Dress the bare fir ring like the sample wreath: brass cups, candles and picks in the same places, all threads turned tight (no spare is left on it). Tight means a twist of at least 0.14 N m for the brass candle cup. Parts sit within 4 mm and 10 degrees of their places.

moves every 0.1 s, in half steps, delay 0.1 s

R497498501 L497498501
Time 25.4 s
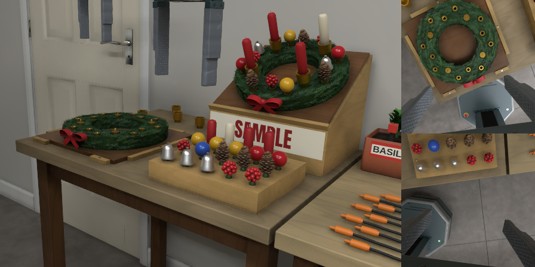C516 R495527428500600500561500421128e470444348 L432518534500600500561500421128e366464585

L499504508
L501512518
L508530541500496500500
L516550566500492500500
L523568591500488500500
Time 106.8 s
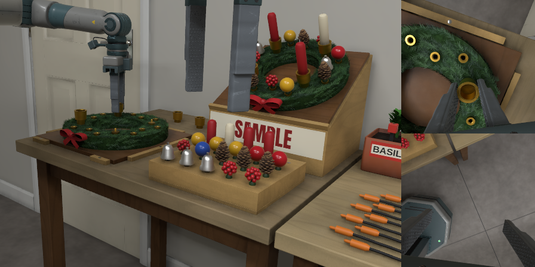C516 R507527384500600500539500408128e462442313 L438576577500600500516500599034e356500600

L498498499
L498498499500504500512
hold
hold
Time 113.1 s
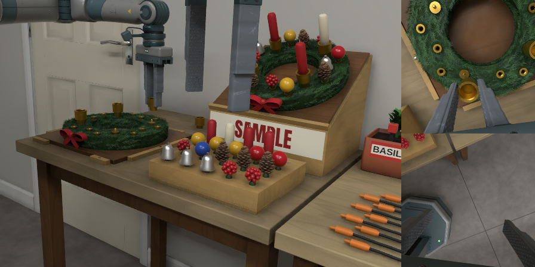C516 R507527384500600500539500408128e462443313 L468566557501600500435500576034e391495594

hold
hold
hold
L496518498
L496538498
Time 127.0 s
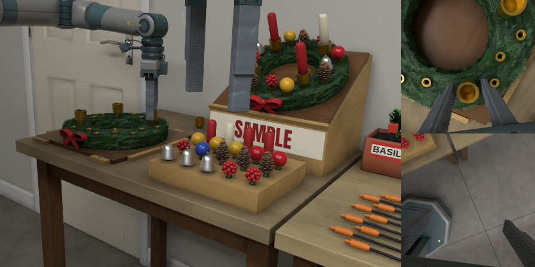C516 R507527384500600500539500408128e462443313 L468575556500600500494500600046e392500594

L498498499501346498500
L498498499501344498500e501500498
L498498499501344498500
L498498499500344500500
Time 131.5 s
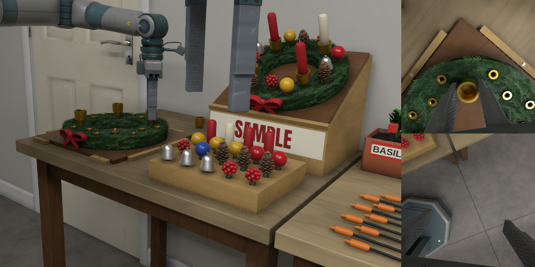C516 R507527384500600500539500408128e462443313 L468575555500600500500500400034e392499594

L497500501500566500500
hold
hold
hold
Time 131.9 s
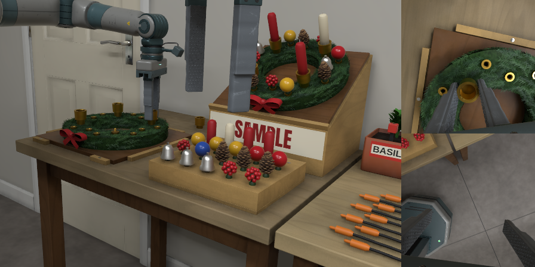C516 R507527384500600500539500408128e462443313 L468575556500600500473500404034e392499594

hold
L498500499500500500511
hold
hold
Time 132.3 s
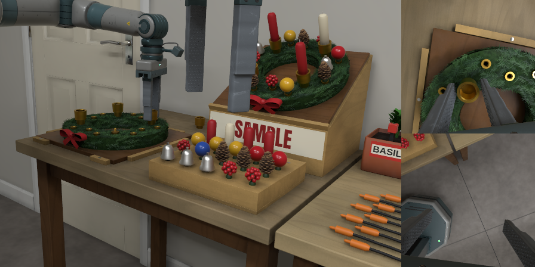C516 R507527384500600500539500408128e462443313 L468576556500600500472500404045e392499594

hold
L498498499500494500500
L498498499500456500500
L498498499500412500500
L498498499500374500500e503500499
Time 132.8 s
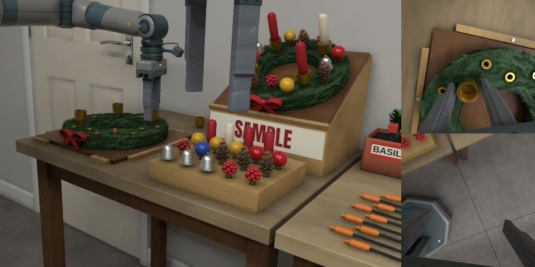C516 R507527384500600500539500408128e462443313 L468576555499600500482500402045e392499594

L499498502500356500500
L499498502500348500500
L498498499500346500500
L498498499500344500500e500500500
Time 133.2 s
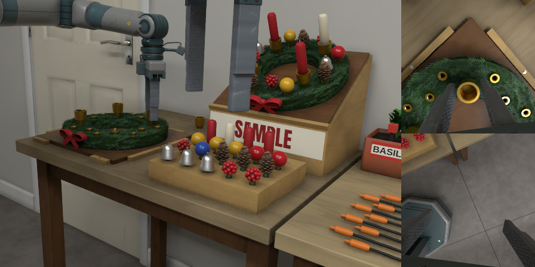C516 R507527384500600500539500408128e462443313 L468576556499600500543500410045e392499594

L498498499501344498500
L498498499500344500500
Re504498506 L498498499500346500500e503498499
L498498499500346500500
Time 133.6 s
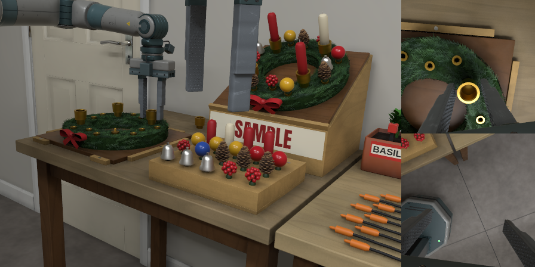C516 R507527384500600500539500408128e462442313 L468576556500600500595500470045e392499594

L498498499500346500500
L498498499500346500500
Re502498505 L498498499500344500500e503500499
Re505506502 L498498499500344500500
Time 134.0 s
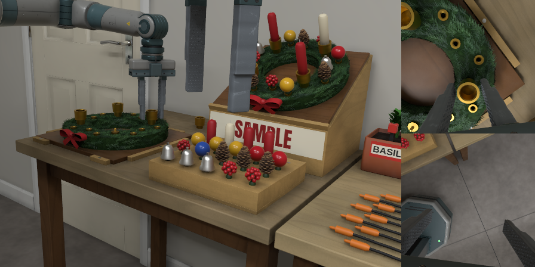C516 R507527384500600500539500408128e462442313 L468576555500600500587500549045e392500594

L497498501500344500500
L500498500500346500500
L498498499500346500500
L498498499500346500500e506498496
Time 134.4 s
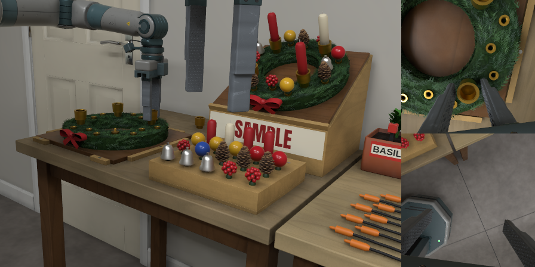C516 R507527384500600500539500408128e462443313 L468576556500600499524501597045e392500594

L498498499502344501500
L497498501502344501500
L498498499500344500500
L497498501500346500500
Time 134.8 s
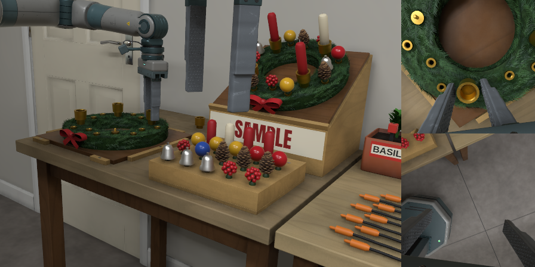C516 R507527384500600500539500408128e462443313 L468576556500600500438500578045e392500594

L497498501500346500500e503502499
L498498499500346500500
L498498499500346500500
L498500499500344500500e507500499
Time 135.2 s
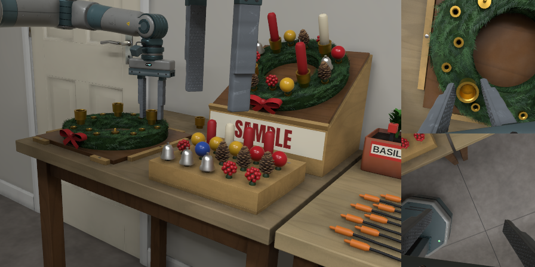C516 R507527384500600500539500408128e462443313 L468575556500600500402500519045e392500594

L498500499500352500500
L498500499500390500500
L498498499500434500500
hold
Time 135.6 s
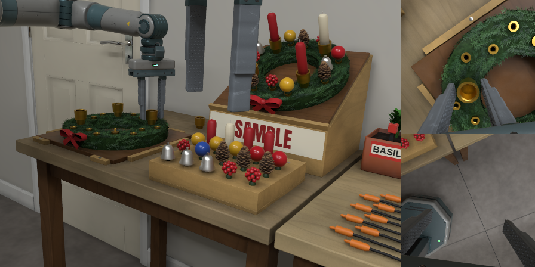C516 R507527384500600500539500408128e462443313 L468576556500600500419500441045e392500594

L498498499500490500460
L498498499500498500460
L498498499500500500490
L498498499500500500490
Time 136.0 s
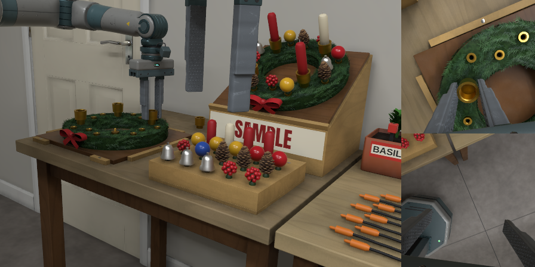C516 R507527384500600500539500408128e462443313 L468576556500600500424500435035e392500594

L498498499500508500490
L498498499500546500500
L498498499500590500500
L498498499500628500500e504498500
L498500499500646500500
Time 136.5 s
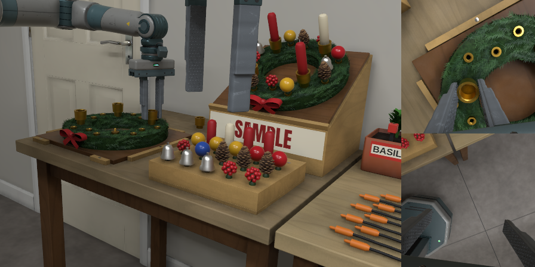C516 R507527384500600500539500408128e462443313 L468576556500600500410500457035e392500594

L498500499500654500500
Re504500506 L498500499500656500500e503496499
L498500499500658500500
L498500499500658500500
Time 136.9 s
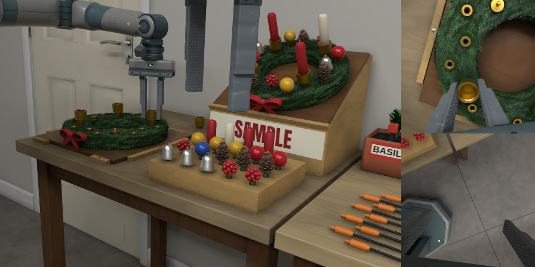C516 R507527384500600500539500408128e462443313 L468576556500600500406500535035e392500594

L498500499500658500500
L498500499500658500500e503500499
L497500501500658500500
L497500501500658500500
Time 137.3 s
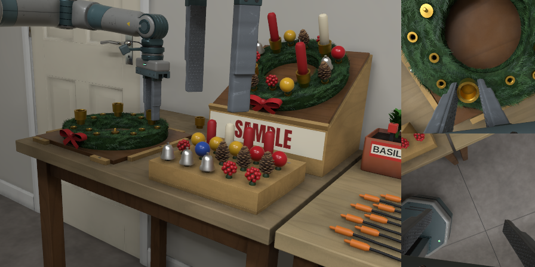C516 R507527384500600500539500408128e462443313 L468576556500600500462500593035e392500594

L497500501500656500500
Re504500506 L497500501500656500500e503498499
L497500501500656500500
L497500501500658500500
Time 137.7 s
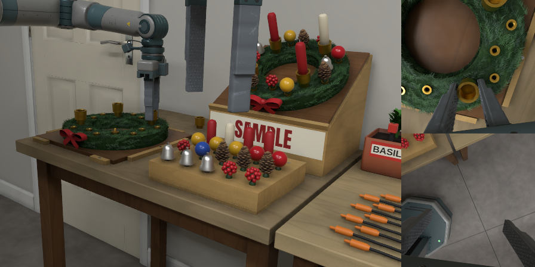C516 R507527384500600500539500408128e462443313 L468576555500600500533500595035e392500594

L497500501500658500500
L497500501500652500500
Re502500505 L497500501500614500500e503498499
hold
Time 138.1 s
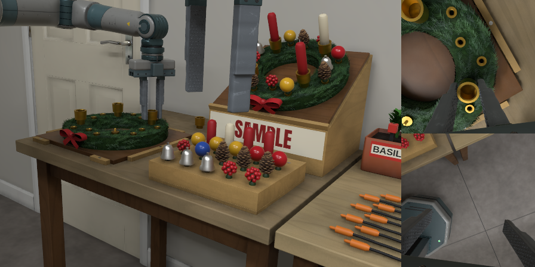C516 R507527384500600500539500408128e462443313 L468576556500600500595500533035e392500594

hold
hold
hold
hold
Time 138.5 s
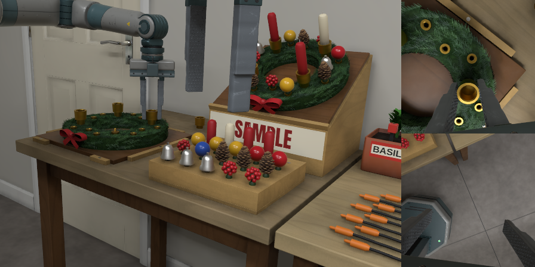C516 R507527384500600500539500408128e462443313 L468576556500600500599500514034e392499594

L498498499500504500512
hold
hold
hold
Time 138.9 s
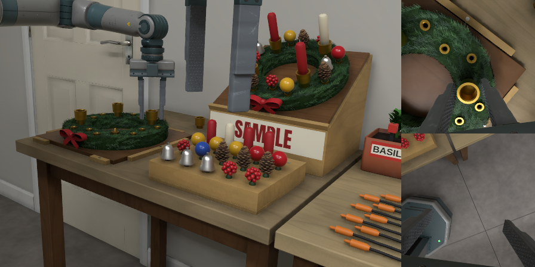C516 R507527384500600500539500408128e462443313 L468576556500600500599500513046e392499594

L498496499
L498480499
L499460502
L507430510
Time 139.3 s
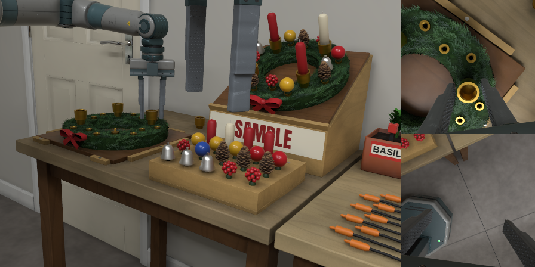C516 R507527384500600500539500408128e462443313 L468574556500600500599500512046e392498594

L519414522
L545438546
L571480571500500500510
L592520594e554508478
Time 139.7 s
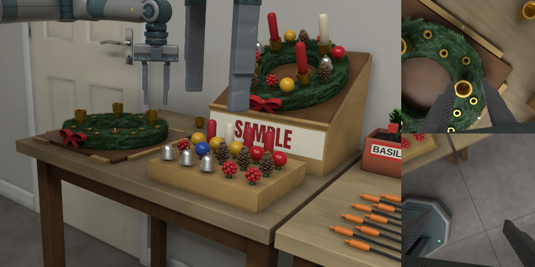C516 R507527383500600500539500408128e462443313 L473564561500600500599500512048e394495593

L602540605
L605548608
L605548608
L603550608
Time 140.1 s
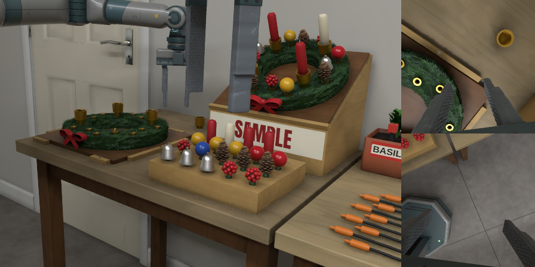C516 R507527384500600500539500408128e462443313 L487570575499600499599501512056e402497590

L598548603503502497500
L581540584
L558530561
L534516537
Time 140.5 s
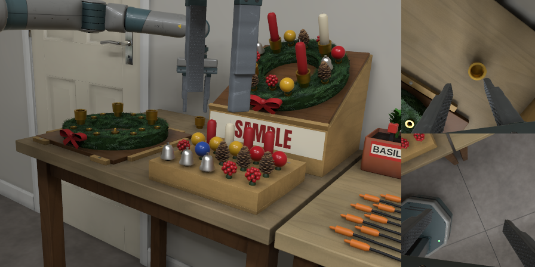C516 R507527384500600500539500408128e462443313 L501577590499600499599501512056e416501582

hold
hold
hold
hold
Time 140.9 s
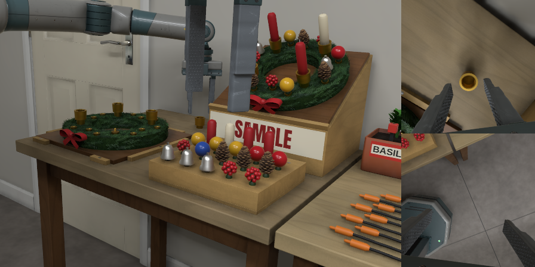C516 R507527384500600500539500408128e461443313 L504578593500600500599500511056e420503579

hold
L498506504
L499516506498500499500
L499542506
L498562504
L497558501
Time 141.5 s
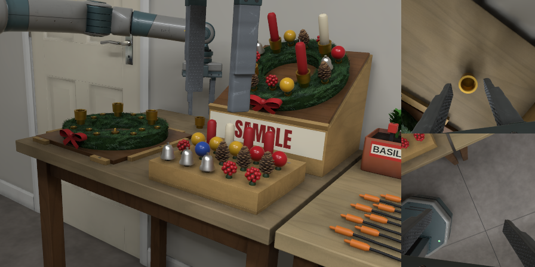C516 R507527384500600500539500408128e462443313 L505582594500600500599500511056e421506578

L497536501500500500500
L498514499
L498502499500500500460
L498500499500500500460
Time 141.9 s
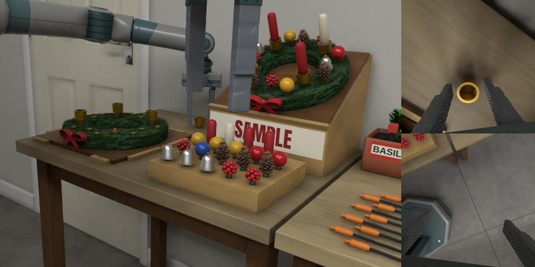C516 R507527384500600500539500408128e461443313 L505588594500600500599500511055e421508578

L498498499500500500460
L498498499500500500490
L498498499500500500490
L498498499500500500490
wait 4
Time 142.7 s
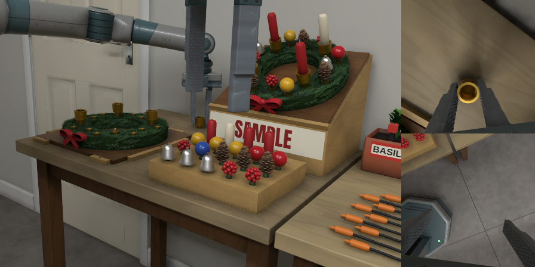C516 R507527384500600500539500408128e462443313 L505588594500600500599500511034e422508578

L495486496
L491470491
L473450473500494500500
L452434450500486500500
L431424425500476500500
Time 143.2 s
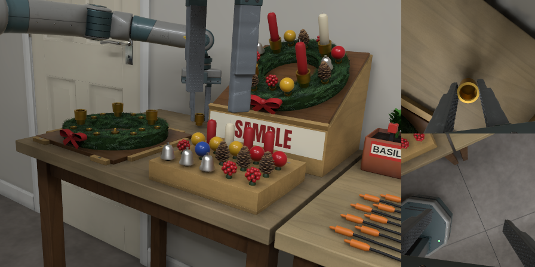C516 R507527384500600500539500408128e461443313 L503584592500600500599500513034e420507579

L418416409500468500500e424446547
L410416398498460499500
L404416396497458501500
L403418393497456501500
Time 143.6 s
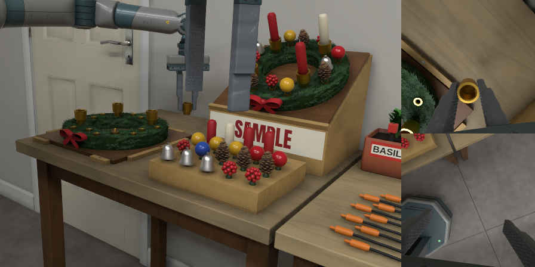C516 R507527384500600500539500408128e462443313 L490570577501600501595499531034e405497588

L403420393497456501500
L399438389497454501500
L397458384497452501500
L392482379498450504500
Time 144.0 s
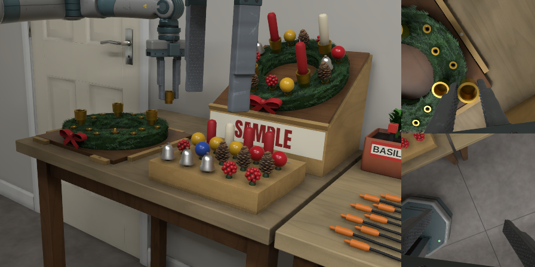C516 R507527384500600500539500408128e462443313 L476560560501600501585499553034e396492592

L392496379498450504500e474490510
L390512378497450501500e482494505
L392522379497452501500
L398530386497456501500
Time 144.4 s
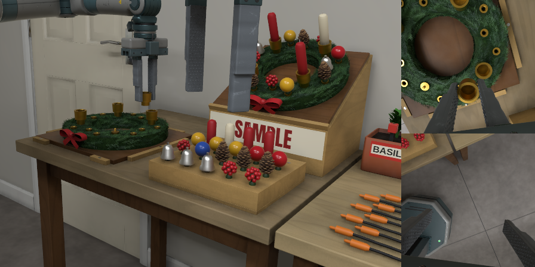C516 R507527384500600500539500408128e462443313 L462561544501600501571499571034e393491593

L406532397497464501500
L428526417497476501500
L448520440497486501500
L470510465
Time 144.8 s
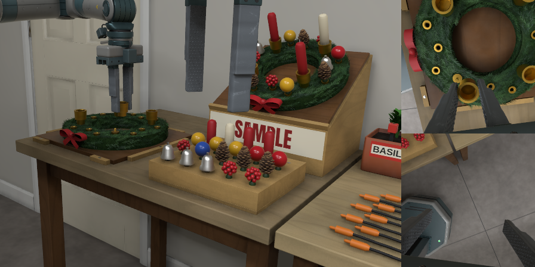C516 R507527384500600500539500408128e462443313 L448566528501600500556499583034e393493593

L483504484
hold
hold
hold
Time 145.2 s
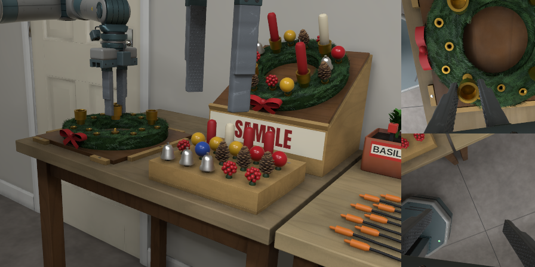C516 R507527384500600500539500408128e462443313 L446566526500600499555500583034e394493593

hold
L496520498
L495540498
L495552498
L496548498
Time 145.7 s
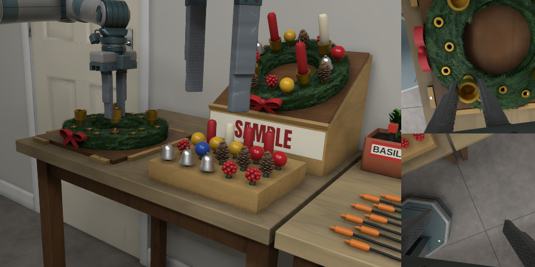C516 R507527384500600500539500408128e462443313 L446570526500600500555500583034e394495593

L497532501
hold
hold
hold
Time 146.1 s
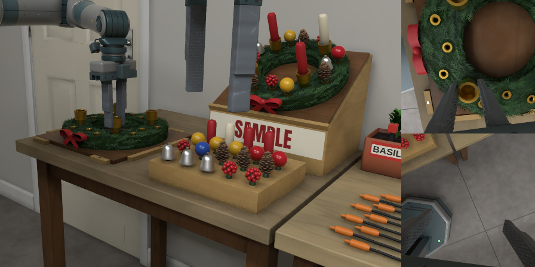C516 R507527384500600500539500408128e462443313 L446575526500600499555500583034e394498593

hold
L498502499502544501500e508494497
L497502501502590501500
L500502500500630500500
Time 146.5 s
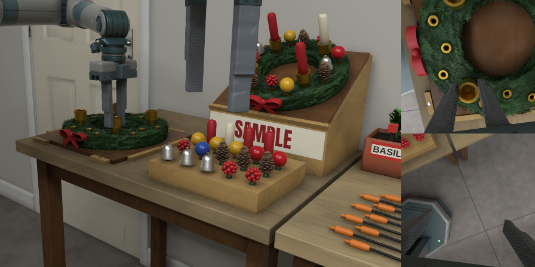C516 R507527384500600500539500408128e462443313 L446575526500600500562500578034e394498593

L500502500500648500500e502498501
L500502500500654500500
L500502500500658500500e505494498
L500502500500658500500
